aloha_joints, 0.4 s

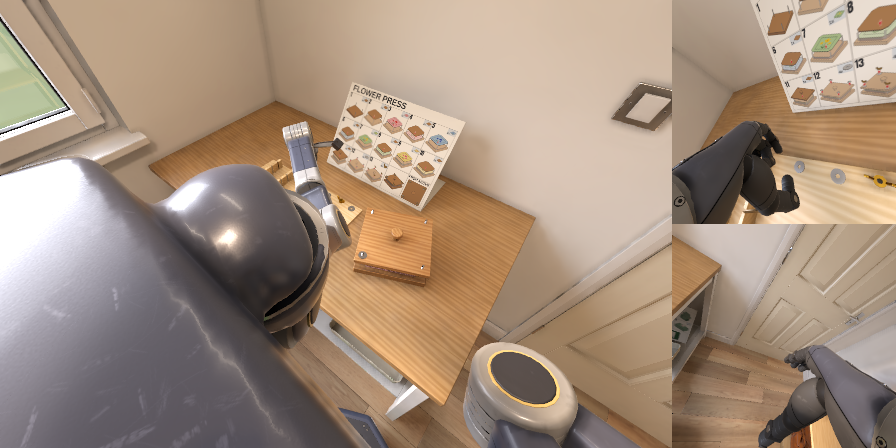R joints -46 68 81 127 -41 -98 -67, 421 -256 1054, 0 0 -100, 100 0 0, 96, tips 15 -12 123, 21 106 124, 4 106 125, -13 107 122, -28 104 102. L joints 49 51 31 45 -14 -57 -17, 404 741 886, -1 -1 -100, -55 -83 1, 21, tips 17 -22 106, 17 -72 107, 6 -44 74, -10 -40 66, -22 -39 59. Torso joints 650. Base. Head 58 50. Camera 74 68 1507, 34 54 -77, 85 -53 0
[0.850, 0.892, 0.546, 0.791, -0.242, -0.988, -0.290, 0.21, 0.017, -0.022, 0.106, 0.017, -0.072, 0.107, 0.006, -0.044, 0.074, -0.010, -0.040, 0.066, -0.022, -0.039, 0.059, -0.809, 1.184, 1.411, 2.210, -0.709, -1.711, -1.170, 1.00, 0.015, -0.012, 0.123, 0.021, 0.106, 0.124, 0.004, 0.106, 0.125, -0.013, 0.107, 0.122, -0.028, 0.104, 0.102, 0.650, 0.000, 0.000, 0.000, 1.010, 0.873]

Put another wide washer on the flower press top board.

[0.880, 0.936, 0.536, 0.626, -0.365, -0.853, -0.096, 0.21, 0.017, -0.022, 0.106, 0.017, -0.072, 0.107, 0.006, -0.044, 0.073, -0.010, -0.040, 0.066, -0.022, -0.039, 0.060, -0.808, 1.184, 1.411, 2.210, -0.709, -1.712, -1.171, 1.00, 0.015, -0.012, 0.123, 0.021, 0.106, 0.124, 0.004, 0.106, 0.125, -0.013, 0.107, 0.122, -0.028, 0.104, 0.102, 0.650, 0.000, 0.000, 0.000, 1.010, 0.873]
